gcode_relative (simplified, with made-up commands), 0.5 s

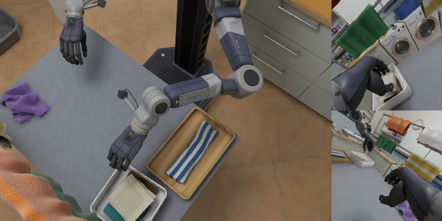R 499 -105 189, 37 37 -86, 74 44 51, 43, tips 15 18 124, 21 76 125, 4 76 126, -13 76 122, -28 77 109. L 690 252 190, 27 -1 -96, -96 3 -27, 35, tips 15 -22 124, 21 -72 126, 4 -72 126, -13 -72 121, -28 -74 109. Base. Camera 766 494 1099, -30 -23 -93, -61 79 0

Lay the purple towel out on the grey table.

T1 G91 G1 X21.4 Y-62.7 Z-17.0 A0.0 B-2.8 C-8.1 S26.7
T1 M100 (thumb) 0.2 4.9 -0.2
T1 M100 (index) -0.1 -4.8 -0.2
T1 M100 (middle) 0.1 -3.4 -0.3
T1 M100 (ring) 0.0 -2.7 0.0
T1 M100 (little) 0.0 -1.5 0.0
T2 G91 G1 X-23.6 Y-84.3 Z-12.9 A-0.3 B-5.6 C-9.1 S35.0
